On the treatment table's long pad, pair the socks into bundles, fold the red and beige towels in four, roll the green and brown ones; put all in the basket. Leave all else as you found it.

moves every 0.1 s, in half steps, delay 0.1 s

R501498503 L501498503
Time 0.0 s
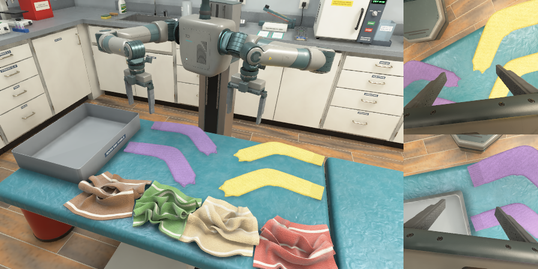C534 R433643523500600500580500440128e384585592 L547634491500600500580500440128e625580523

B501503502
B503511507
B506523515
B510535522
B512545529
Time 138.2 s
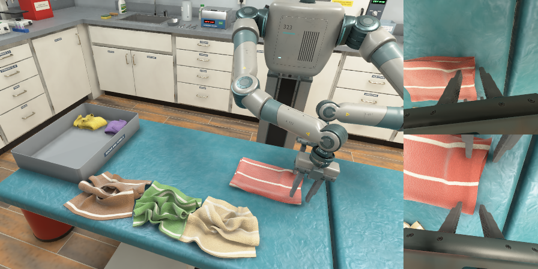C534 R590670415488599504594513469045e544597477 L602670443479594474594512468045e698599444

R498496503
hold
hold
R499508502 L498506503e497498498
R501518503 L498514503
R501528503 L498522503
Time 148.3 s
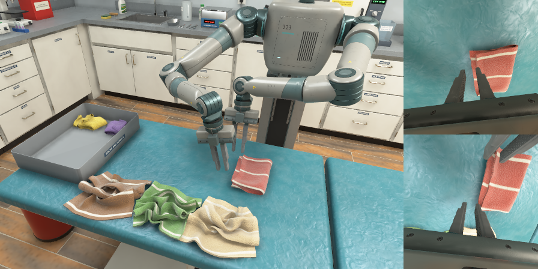C534 R523660440522597492593477473022e472601523 L541659467496596472595495468026e616576446

R478462519496472514500 L581450488509500501500
R483466522495472516500 L598454485509500501500
R488470523495472516500 L607460481509500501500e605474459
R489472524495472516500 L613466480507500500500
R491480525496472514500 L614472479507500500500
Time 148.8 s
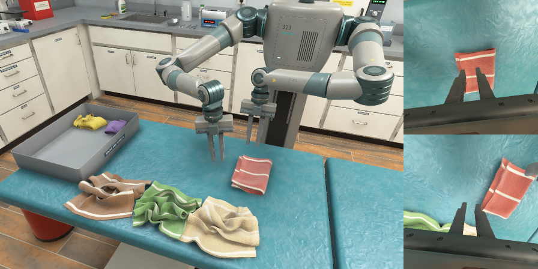C534 R518652445513599492599487494022e468595524 L559649465495598479595498468026e637570436

R496484524496472514500 L611478479507500500500
R502488523495470511500 L605486478508498498500
R506492520495470511500 L600492479508498498500
R506496523495470511500 L597496479509498497500e604492491
R508498524495470511500 L594498480509500497500e604486494
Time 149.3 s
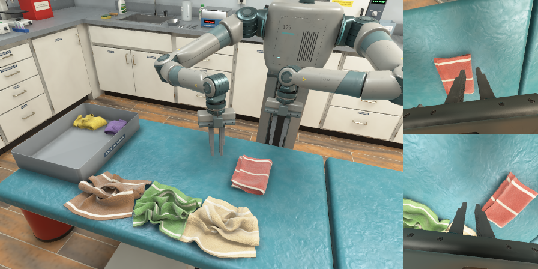C534 R518649449506599491599495512022e467593525 L578646460495598483595500468026e655568432

R510498525496470509500 L592498479509500497500
R513498528498470511500 L592498479508500498500
R516498530498470511500 L592498479508500498500
R518498531496470509500 L595500478508500498500
R517498533496470509500 L595500478508500495500
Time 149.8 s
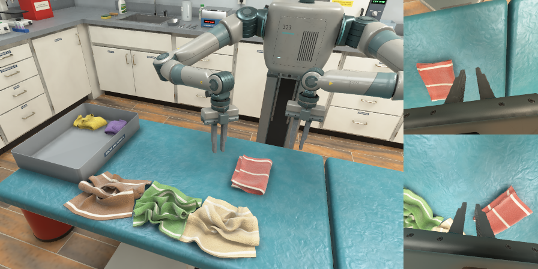C534 R520649454501599489594503534022e466592527 L597646455496599490595500468026e680566432

R519498534496470509500 L595498478508500495500
R522500536496470509500 L593498477508500495500
R524498537496470509500e497494501 L595498475509500497500e601486528
R528498537496470509500 L595498475509500497500e602484530
R528498537498470511500 L593498474508500498500e597484534
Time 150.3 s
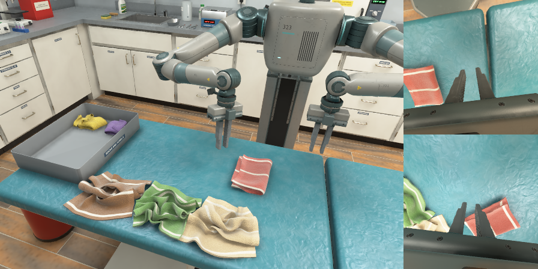C534 R524649460497599486584510553022e465592528 L616646450498600496595500468026e701564436

R527498532497474508500 L583498478507500497500
R523498527498480506500 L567500481
R515498517 L543498489504500498500
R508498510499494502500 L522498495
L508498498
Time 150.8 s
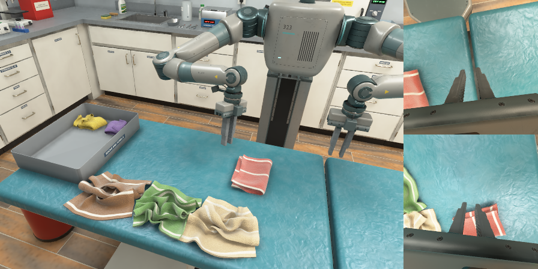C534 R529649466494598483575515564022e465592528 L630646446500600500595500468026e713562441

R502498504500498500500
hold
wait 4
L498498503
hold
hold
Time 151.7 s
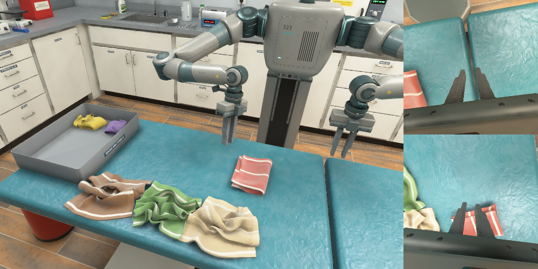C534 R529649466494598483574515565022e465592527 L630646445500600500595500468026e713562441

hold
hold
R508500495502508501534
R517500489503518499500
R526500481503530499500
R535500475503538499500
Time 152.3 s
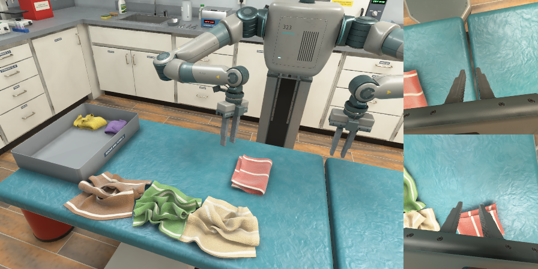C534 R530649465494599485578515561056e467593524 L630646445500600500595500468026e713562441

R543500471504544500500
R548502469506546499500e552508434
R551502469506548499500e550490430
R551504469504548498500e547476431
R553506470504548500500e550476430
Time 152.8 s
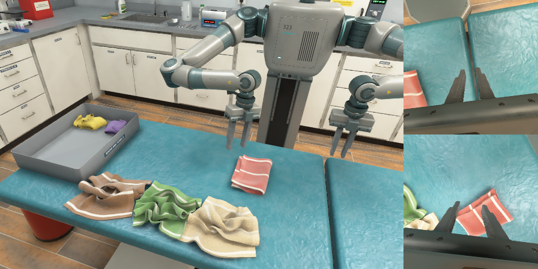C534 R538650459491599490591513539056e475594514 L630646445500600500595500468026e713562441

R553506470503546499500e553484437
R556506469503546499500e556488439
R556508469504546498500e557486442
R558510469504548500500e561490442
R559514467504548500500e566498445
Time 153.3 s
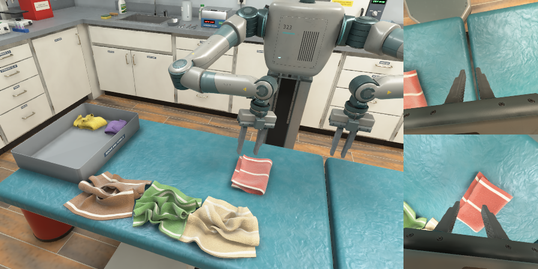C534 R548652453489599496599512508056e485591501 L630646445500600500595500468026e713562441

R568524465504546505500e578494439
R572536463503546509500e591498437
R564548468502542511500e592510446
R552560474502538511500e584526462
R532562487500526507500e558530480
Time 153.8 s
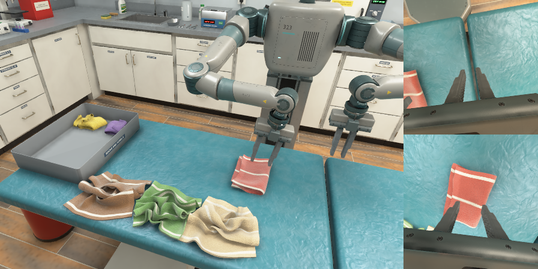C534 R561657445485599504596516476056e500590489 L630646445500600500595500468026e713562441

R518556495
R506538499
hold
hold
R499500502500500500500
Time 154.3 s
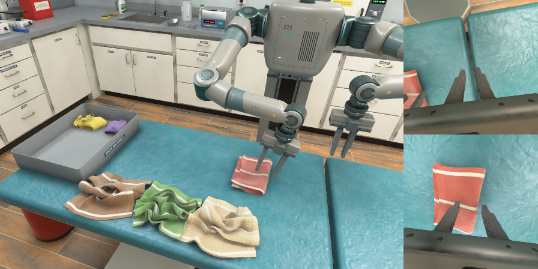C534 R565667443482598506592519465056e508595487 L630646445500600500595500468026e713562441

hold
hold
R499512502
R501526503
R501540503
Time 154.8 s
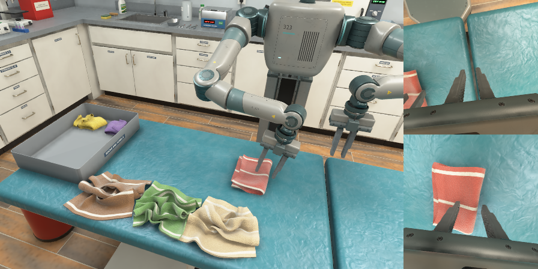C534 R565668443482598506592519465056e508595487 L630646445500600500595500468026e713562441

R499540502
R498530503
hold
hold
hold
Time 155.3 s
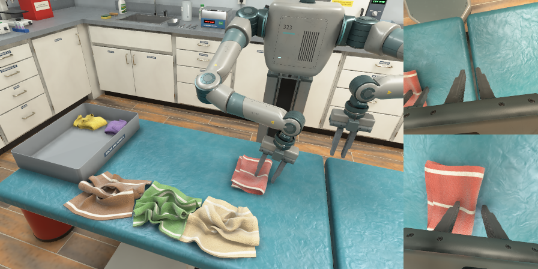C534 R565674443482598506592519466056e509598488 L630646445500600500595500468026e713562441

R495504504500500500495
R490504505
R486502507500500500495
R483502508
R487502506498500499495
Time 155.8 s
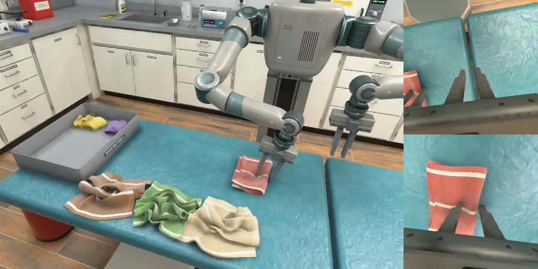C534 R564674443481598506592520466046e508598489 L630646445500600500595500468026e713562441

R490502505
R493502503500500500495
hold
R496502502501500498495
hold
